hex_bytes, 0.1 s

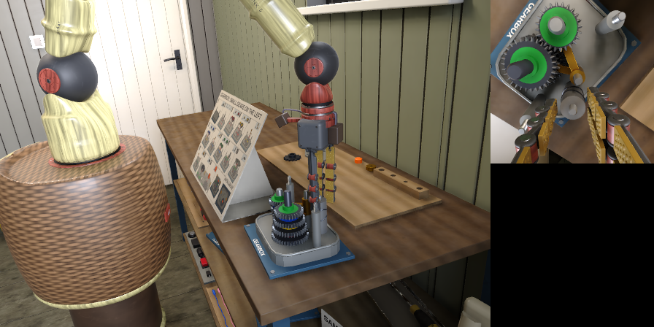R 123 376 736, 0 100 0, 54 0 84, 38. Base. Camera 494, -4 36 93, 100 10 0

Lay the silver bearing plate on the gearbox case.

7FD8007B7800800800AC0800800800
